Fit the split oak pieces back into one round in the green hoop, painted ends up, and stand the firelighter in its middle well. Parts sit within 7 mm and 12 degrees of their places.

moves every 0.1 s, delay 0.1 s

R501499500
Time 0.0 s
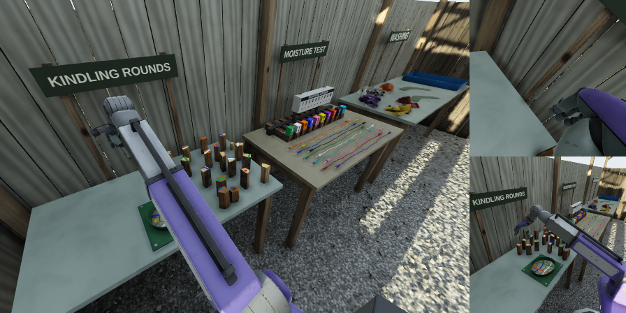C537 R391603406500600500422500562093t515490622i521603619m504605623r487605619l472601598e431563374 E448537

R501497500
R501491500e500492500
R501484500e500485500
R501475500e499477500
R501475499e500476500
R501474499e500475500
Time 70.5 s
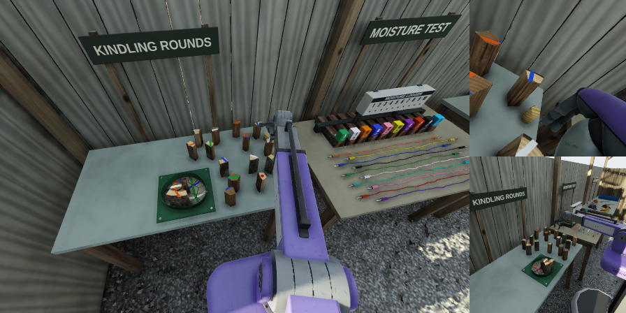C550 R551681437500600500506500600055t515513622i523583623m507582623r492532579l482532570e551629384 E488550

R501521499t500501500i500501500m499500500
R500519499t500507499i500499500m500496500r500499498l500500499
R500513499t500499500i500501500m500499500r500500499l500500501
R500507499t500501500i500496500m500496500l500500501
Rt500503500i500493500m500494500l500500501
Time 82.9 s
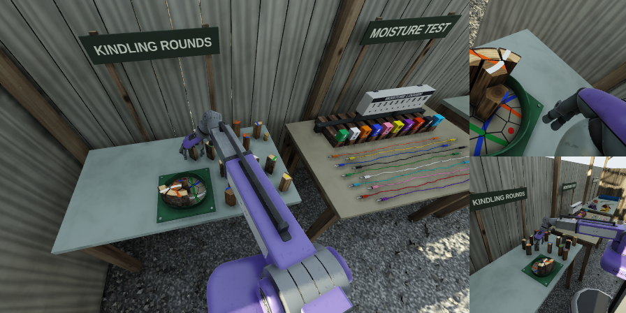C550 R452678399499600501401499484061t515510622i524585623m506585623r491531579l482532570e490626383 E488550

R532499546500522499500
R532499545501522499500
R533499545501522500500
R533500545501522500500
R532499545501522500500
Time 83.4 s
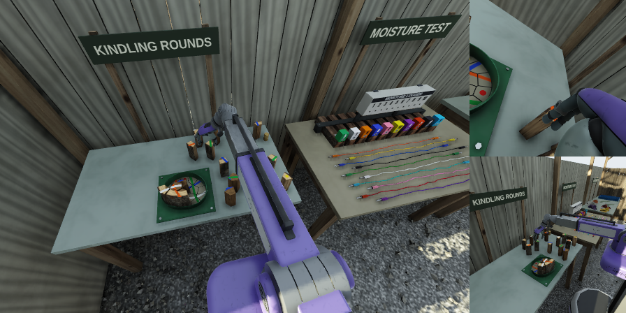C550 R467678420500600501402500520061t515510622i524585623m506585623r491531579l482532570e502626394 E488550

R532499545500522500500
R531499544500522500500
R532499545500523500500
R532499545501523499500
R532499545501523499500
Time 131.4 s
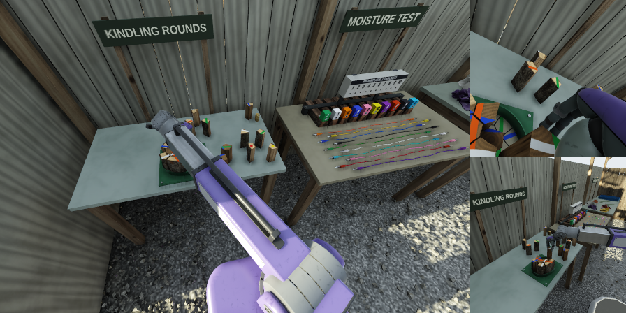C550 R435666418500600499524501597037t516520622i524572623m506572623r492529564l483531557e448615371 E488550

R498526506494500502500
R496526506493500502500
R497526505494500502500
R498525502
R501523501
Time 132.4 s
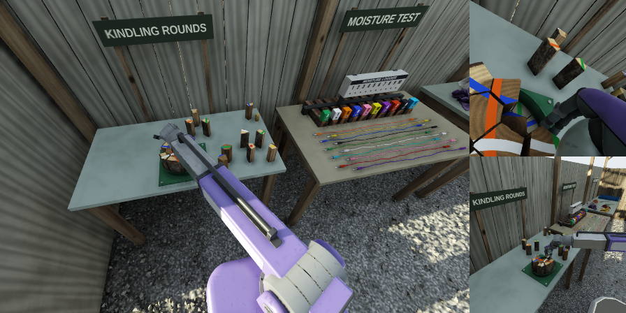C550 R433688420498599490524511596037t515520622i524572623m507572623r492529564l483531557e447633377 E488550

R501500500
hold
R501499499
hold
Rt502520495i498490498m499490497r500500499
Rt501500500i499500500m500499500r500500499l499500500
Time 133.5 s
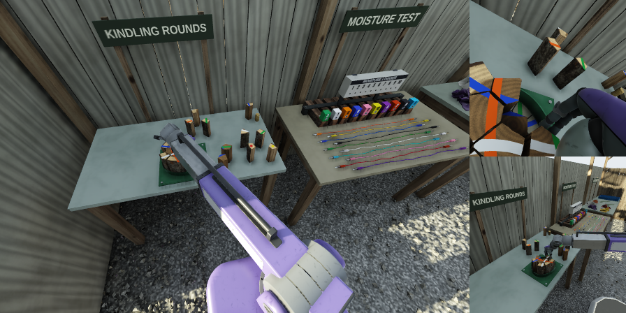C550 R433688420497599490524511596042t515517622i524574623m507574623r492529565l482530556e447633377 E488550

Rt500493500i500507500m500508500r500500503l500500506
Rt500494500i500506500m499506499r499501509l500499507
Rm499502499l500501509
Rt501499500r499501506l500501505
R501499500r500502504l500501503
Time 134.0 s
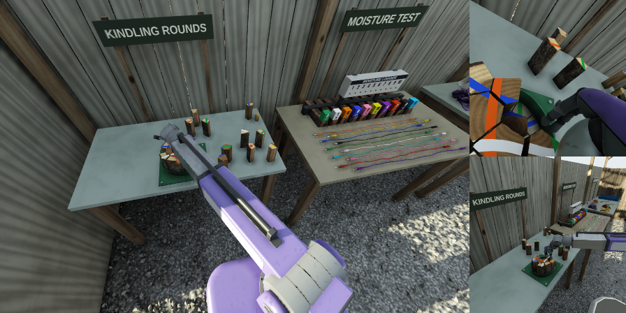C550 R433688420497599490524511596054t514512621i524581623m507581623r492530573l482530565e447633377 E488550

R501498501t501500500r500501503l500501502
R502497502t501501500r500501503l500501502
R502494501l500501504
R501492499t500502500
R500492495
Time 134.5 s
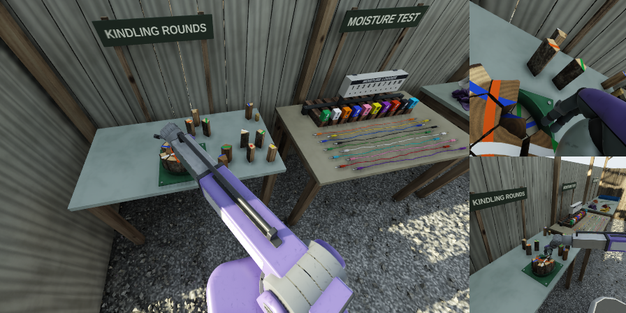C550 R433687421497599490524511596053t516513622i524581623m507581623r491531578l482532569e447633378 E488550

R498495490t499501500l500501501
R498497488
R498499489
R499499492
hold
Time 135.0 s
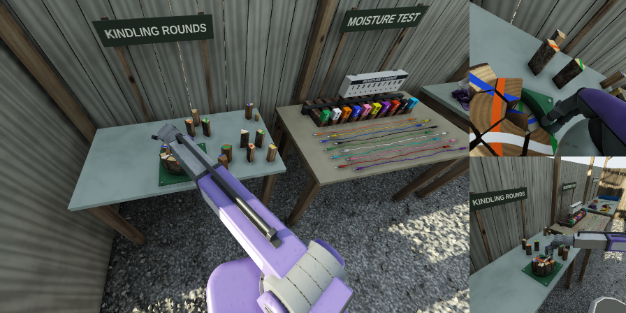C550 R432686417497599490524510596050t514516621i524581623m507581623r491531578l482532570e446631375 E488550

Rt501498501
hold
Rt501498501
hold
R501498500
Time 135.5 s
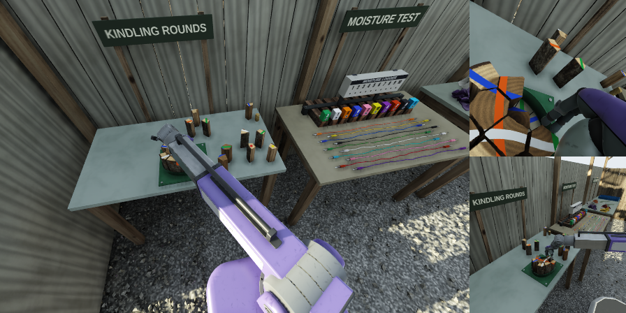C550 R432686416497599490524511596052t515514622i524581623m507581623r491531578l482532570e446631374 E488550

R501493500
R501486499t500498500i500502500m500502501
R503480499500499500500t500497499i500503500m500503500
R507478498500498500500
R519484498501495500500
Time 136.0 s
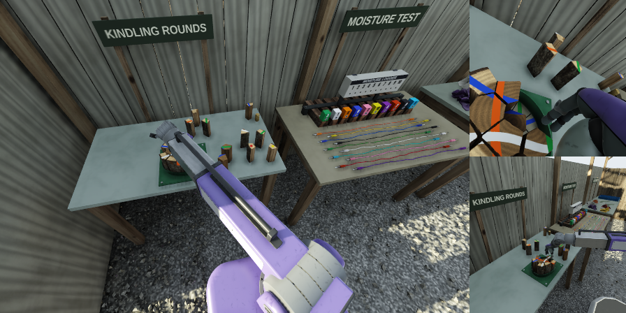C550 R432681416498599490524511597056t515512622i524583623m507583623r491531578l482532570e446628374 E488550

R532493496502491500500
R545499494502487500500
R553501493503485500500
R556501493503484500500
R557501493504484500500
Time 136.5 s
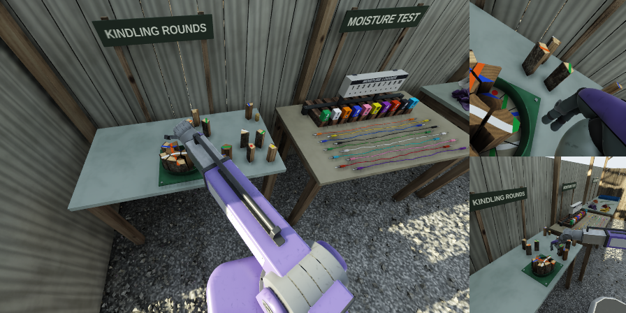C550 R449679414499600493506507600058t515511622i524584623m507584623r491531578l482532570e463625370 E488550

R557500493504484500500
R556500493504484500500
R554500493503485500500
R550501494503486500500
R537501496502489500500
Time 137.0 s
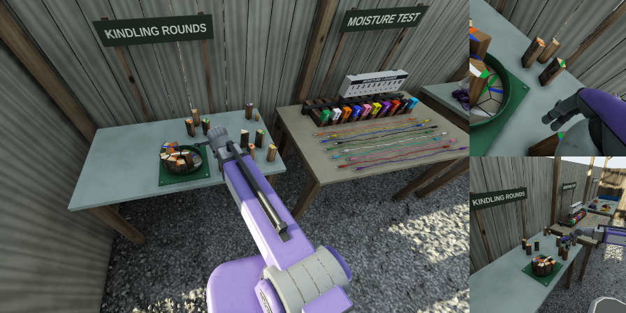C550 R475679411500600498481502598058t515511622i524584623m507584623r491531578l482532570e491627363 E488550

R524500497501493500500
R512499498
R505499499500499500500
hold
hold
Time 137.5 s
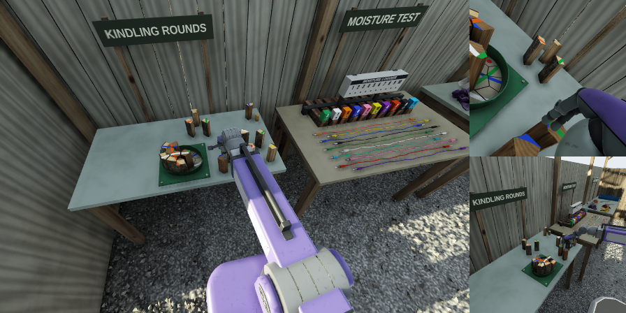C550 R483679410500600500472500596058t515511622i524584623m507584623r491531578l482532570e502628361 E488550

hold
hold
hold
R501500500
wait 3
R501503499
R501508499i500499500m500498500
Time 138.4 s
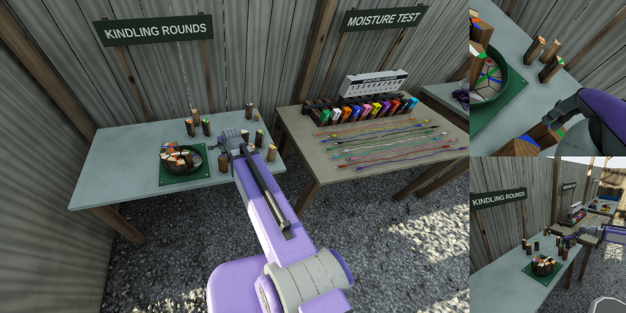C550 R483680410500600500472500596058t515511622i524584623m507584623r491531578l482532570e502628361 E488550

R501515499t500503500i500497500m500497500
R501520500
R501521500i500501500m499500500
R500519500t500504500i499498500m500497500r500500499
R501513499t500499500i500499500m500499500
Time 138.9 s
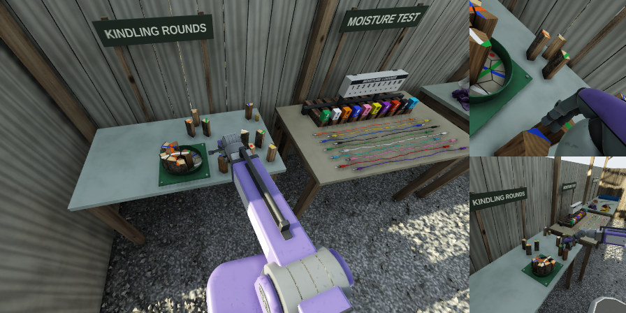C550 R483688410500600500472500596053t515514622i524582623m506581623r491531578l482532570e502633361 E488550

R501508499t500502500i500496500m500496500
Rt500505500i500493500m500493500
Rt500509500i500490500m500490500
Rt500509500i500496500m500495500
Rt500496500i500498500
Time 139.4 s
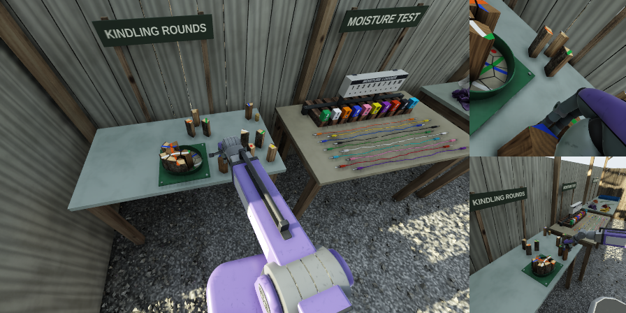C550 R483691410500600500472500596039t515519622i524574623m506572623r491532578l482532570e502637361 E488550

Rt501504499i499494499m500497499r500499498l501500499
Rt501513497i499489499m500493498r500499496l501499496
Rt502520495i499488498m500491497l502499496
Rr500499496l502499496
Rt502522494i498486497m499489497r500499496l501500496
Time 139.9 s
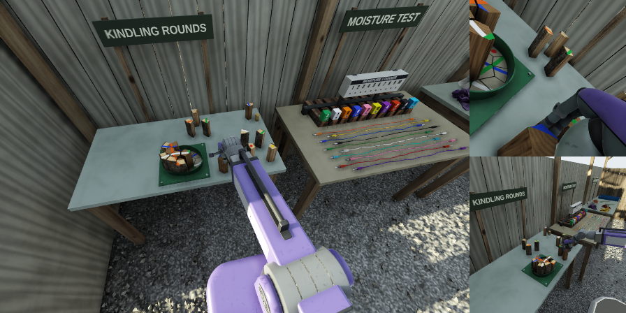C550 R483691410500600500472500596037t515519622i524572623m507570622r492531575l483531566e502637361 E488550

Rr500499496l501499496
Rr500499496l501499496
Ri499487498r500499496l501500496
hold
Rr500499496l500500498
R500498500
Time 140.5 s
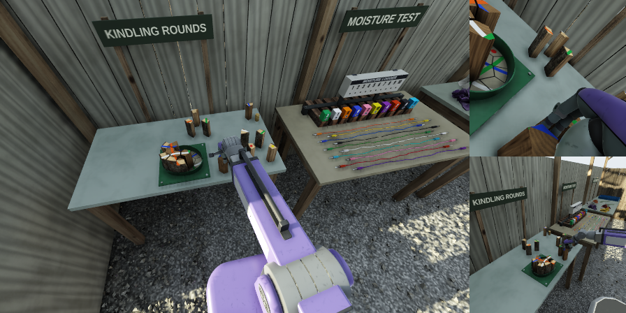C550 R483691410500600500472500596036t515519622i524572623m506570622r492529569l484531559e502637361 E488550

R500497500501498500500r500500496l500500498
R501495500501494500500
R501495500500489500500
R501496500500483500500r500500497
R500497500500480500500
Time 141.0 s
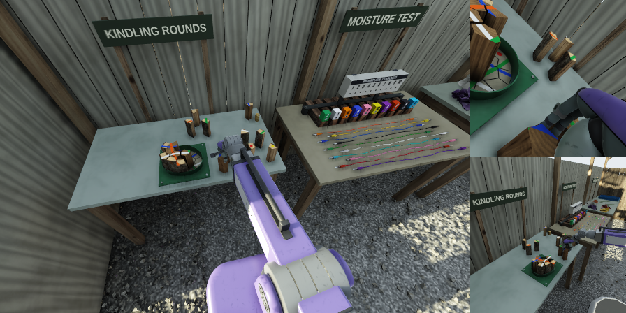C550 R483690410500600500463500593036t515519622i524572623m506570622r492529565l483531556e504636362 E488550

R500498500500478500500
R501498500500479501500
R501498500500479501500
R501498500500479500500
R500499501500478500500
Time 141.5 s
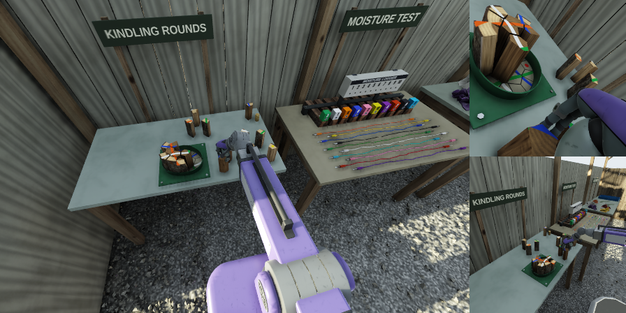C550 R483689411500600501434500575036t515519622i524572623m506570622r492528564l483531556e509636367 E488550

R500499500500478500500
R500499500500479500500
R500499500500479500500
R500499500499478500500
R501499500499478500500
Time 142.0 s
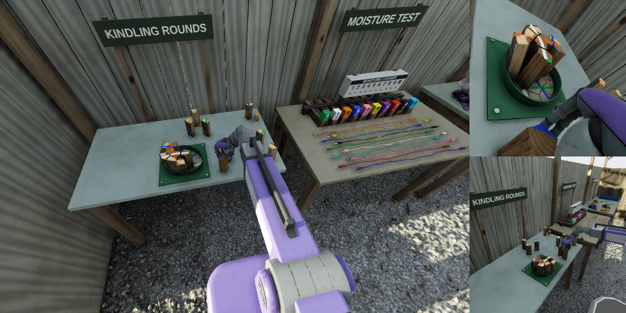C550 R482689411500600501412500548036t515519622i524572623m506570622r492528564l483531556e513636375 E488550

R501499500500479500500
R500499499500479501500
R500499499500479501500
R500499499499479500500
R500499499499479500500
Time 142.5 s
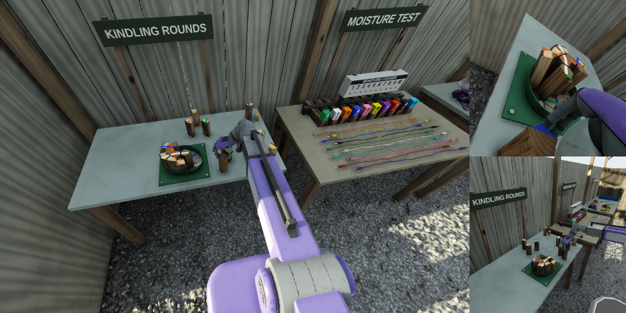C550 R482689411500600501401500515036t515519622i524572623m506570622r492528564l483531556e514636384 E488550

R500498500499479500500
R500498499500478500500
R500499500500478500500
R500499499500479500500
R500499499500479500500
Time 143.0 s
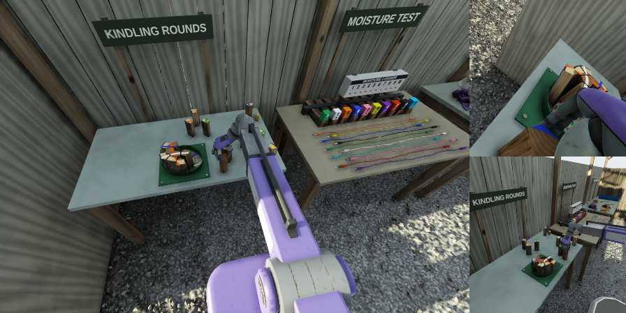C550 R482689411500600500402500480036t515519622i524572623m506570622r492528564l483531556e513636394 E488550

R500498499500479500500
R500498499500479500500
R500498499499479500500
R500499499499479500500
R500499499500478499500
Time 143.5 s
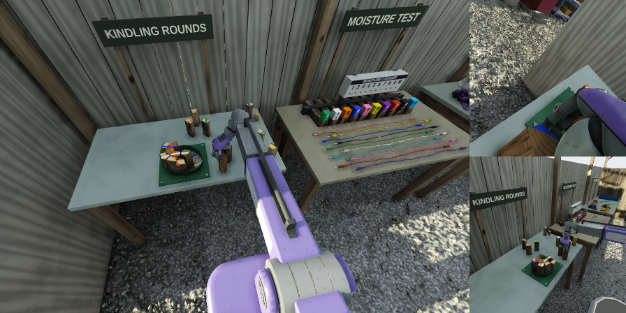C550 R481689410500600500414500448036t515519622i524572623m506570622r492528564l483531556e509636402 E488550

R500499499500481500500
R501500499500484500500
R501501499500490500500
R501502499
R501502499
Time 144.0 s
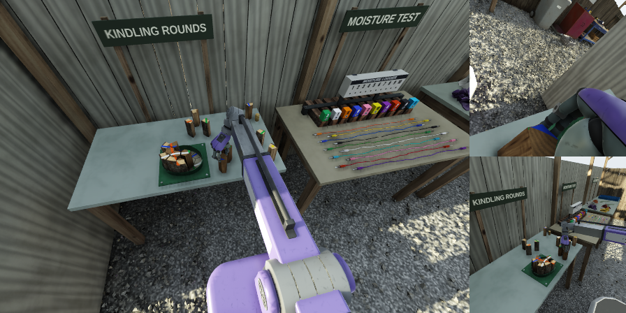C550 R481690410500600500431500428036t515519622i524572623m506570622r492528564l483531556e504637408 E488550

R501501499
R501501499500500500500t501511498i499493499m500495499r500500499
Rt501500500i500501500m500501500r499500500
Rt500499500r499500500
Ri500501500m500501500r500500499
Rt500499500i500501500m500501500r500500499
Ri500501500m500501500
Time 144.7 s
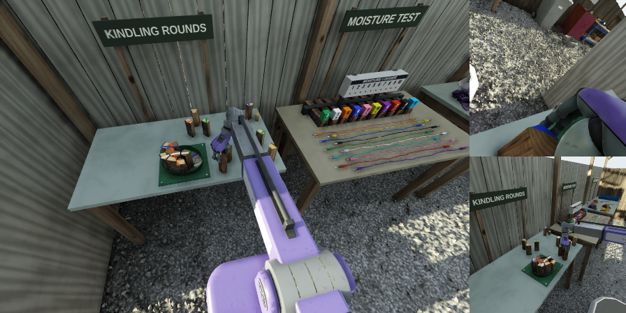C550 R481691410500600500431500428040t515517622i524574623m506571623r492528565l483531556e503638408 E488550

Rt500496500i500505500m500505500r500500501l500500501
Rt500493500i500509500m500509500r500501506l499500505
Rt500493500i500510500m500511500l499500510
Rt500496500i500506500l500500507
Rt499500500r499502507l500501505
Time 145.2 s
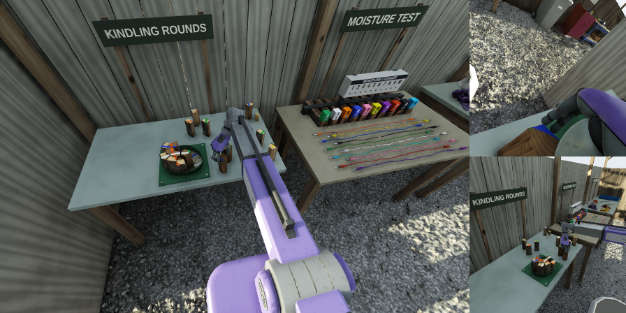C550 R481691410500600500431500428058t515510622i524584623m506582623r492529570l482531563e503638408 E488550

Rt500501500l500502504
Rl500502504
Rr500501502l500501505
hold
Rr500500501
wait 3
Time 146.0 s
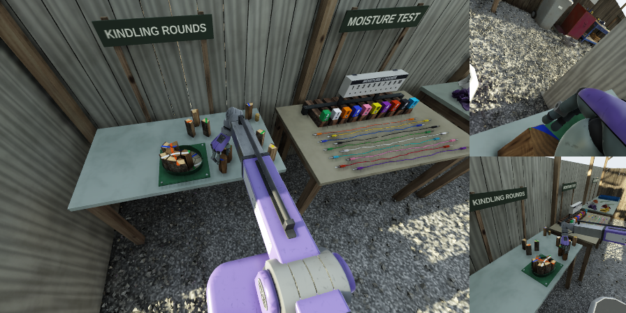C550 R481691410500600500431500428059t515511622i524585623m506584623r491531579l482532570e503638408 E488550

hold
R501491499
R501482499
R501471499
R501466500500501500500
R501472500500505500500
R501484500500511500500
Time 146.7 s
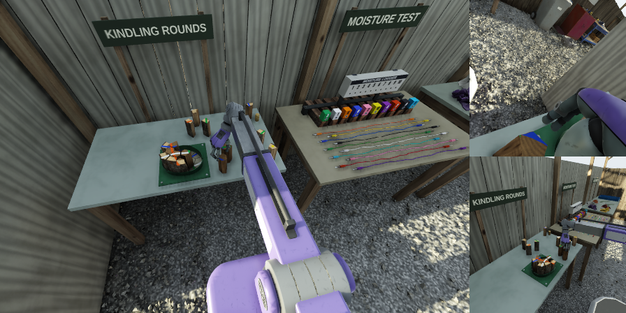C550 R481682410500600500431500428059t515511622i524585623m506584623r491531579l482532570e503630408 E488550

R501494499500516500500
R500498499500519500500
R500499499500521501500
R501500500500522501500
R502499500500522500500
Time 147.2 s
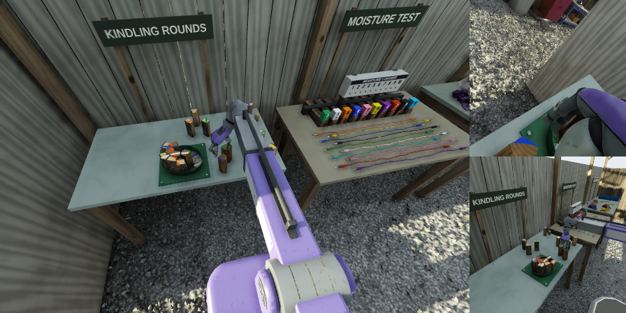C550 R481678410500600500415500447059t515511622i524585623m506584623r491531579l482532570e507627403 E488550

R502499499500522500500
R501499499500522500500
R500500499501521500500
R500500500501521500500
R501499499501521500500
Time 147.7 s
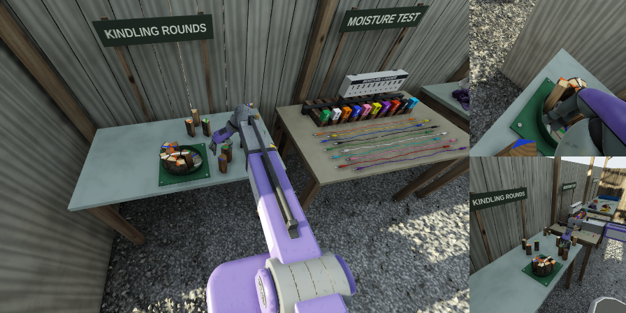C550 R481679411500600500402500481059t515511622i524585623m506584623r491531579l482532570e512627395 E488550

R501499499500522501500
R501499499500522501500
R501500500500522500500
R501500500501521500500
R501500499501521500500
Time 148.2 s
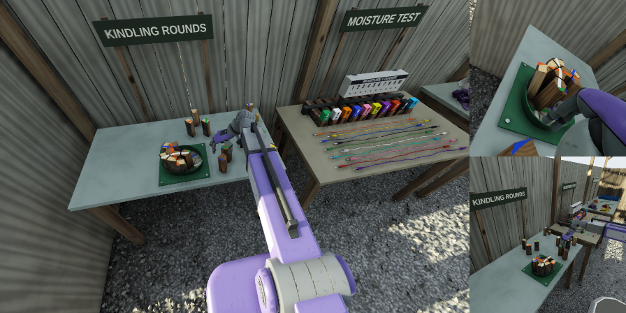C550 R481679411500600499401500516059t515511622i524585623m506584623r491531579l482532570e514627385 E488550

R501499499501522500500
R501499499500522500500
R501499500500522500500
R501500500501521500500
R501500500501522500500
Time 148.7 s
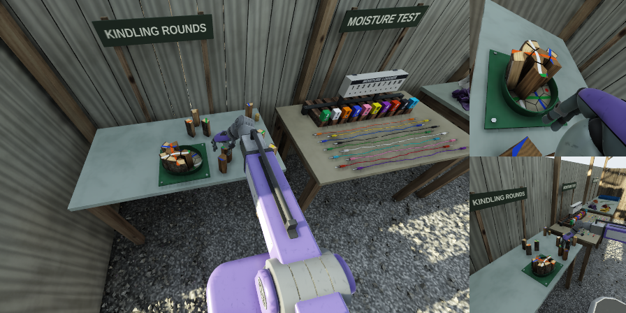C550 R481679411500600499413500549059t515511622i524585623m506584623r491531579l482532570e512627376 E488550

R500500499501521500500
R500499499500522500500
R501499499500522500500
R501499500500522500500
R501500500501521500500
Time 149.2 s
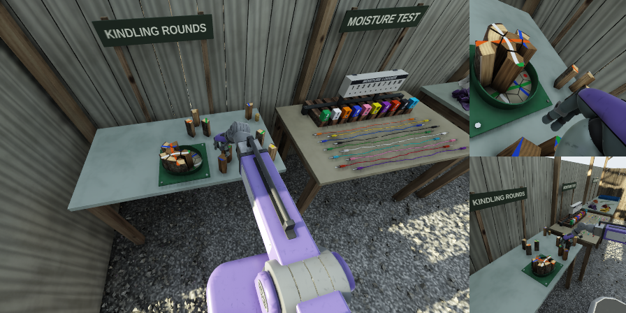C550 R481679411500600500435500576059t515511622i524585623m506584623r491531579l482532570e508627368 E488550

R501500500501522500500
R501500499500521500500
R501499499500522500500
R500499500500522500500
R500499500500522500500
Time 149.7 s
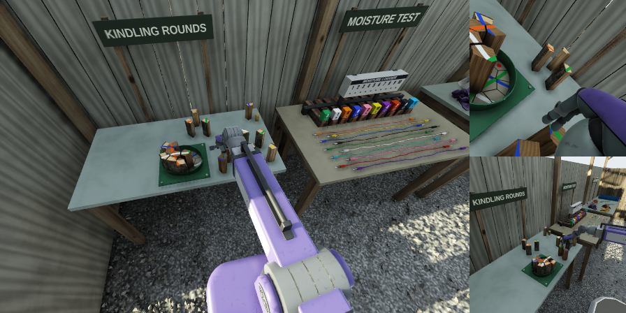C550 R482679411500600500465500594059t515511622i524585623m506584623r491531579l482532570e503627362 E488550

R501500500500522500500
R501500499500522500500
R501500499500522500500
R501499500500522500500
R501499500500522500500
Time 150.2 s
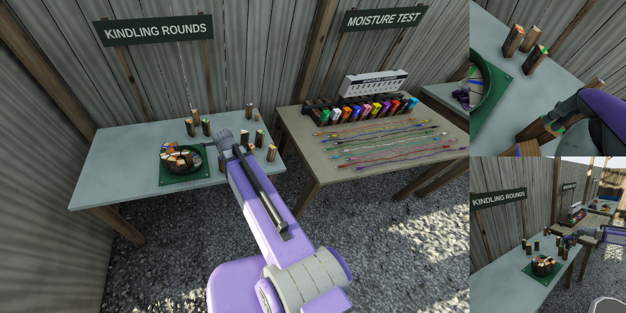C550 R482679411500600500500500600059t515511622i524585623m506584623r491531579l482532570e495628360 E488550

R501499500500522499500
R500500500500521499500
R501500500500521500500
R501500500500522500500
R501500500500522500500
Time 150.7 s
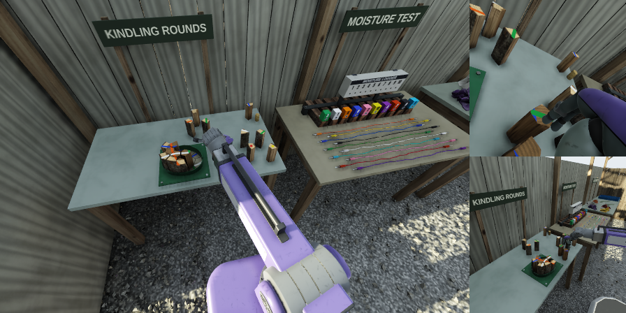C550 R482679411500600500534500594059t515511622i524585623m506584623r491531579l482532570e487628361 E488550

R501500500500521500500
R501499500500519500500
R501499500500514500500
R501499500500509500500
hold
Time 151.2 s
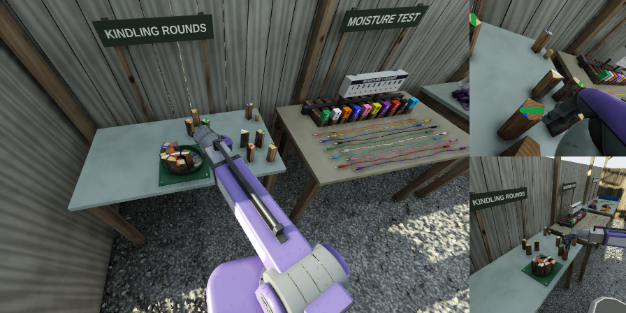C550 R482680411500600500562500578059t515511622i524585623m506584623r491531579l482532570e480628365 E488550

hold
hold
R500503500
R500508501t500502500i500502500m500498500
R500515501t500504500i500499500m500497500
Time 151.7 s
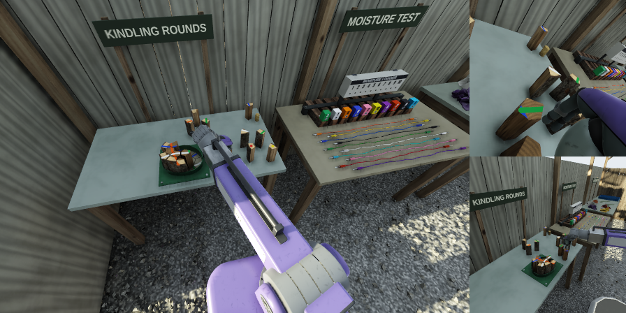C550 R482680412500600500565500576059t515511622i524585623m506584623r491531579l482532570e479628366 E488550

R501520501
R501521500
R501519499t500503500i500498500m500497500
R501513499500500500500t500506500i500495500m500494500
R501508499t500509500i500492500m500491500
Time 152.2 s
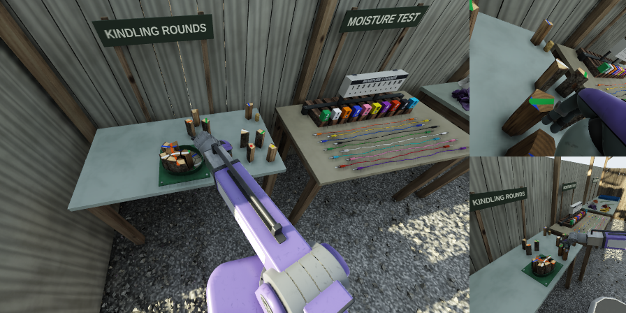C550 R481689412500600500565500576051t515516622i524583623m506580623r491531579l482532570e478635366 E488550

Rt500508500i500493500m500490500
Rt500506500i500495500
Rt500493500i500495500m500501500
Ri500492499
Rt500507498i500493499m500495498r500500499
